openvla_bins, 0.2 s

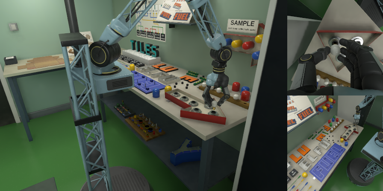R 404 35 1132, 4 91 42, -90 -15 41, 27, tips 0 -26 176, 30 21 178, 0 25 179, -30 20 177. Camera 630, -4 -91 -42

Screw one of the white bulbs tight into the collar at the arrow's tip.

128 128 128 128 128 128 21 128 130 127 128 127 127 128 127 128 128 127 128
